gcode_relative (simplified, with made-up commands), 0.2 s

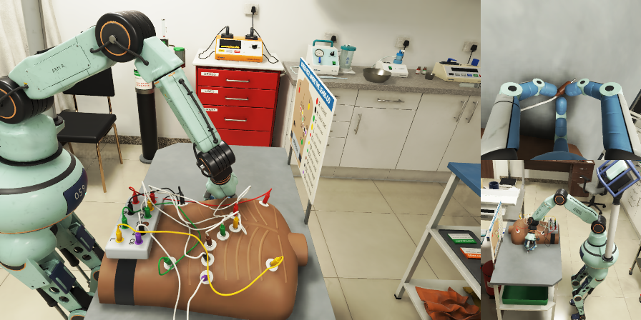R 542 -1 5, 11 49 -86, 94 23 25, 15, tips 0 -16 132, 14 8 133, -13 8 132. Base. Camera 538 -828 631, 5 86 -50, 100 -2 6

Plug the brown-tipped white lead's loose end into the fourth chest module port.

G91 G1 X0.4 Y0.3 Z-2.1 A0.0 B0.0 C0.0 S8.0
M100 (thumb) 0.0 2.1 0.0
M100 (index) -1.4 -0.5 0.0
M100 (middle) 2.7 -1.8 -0.5
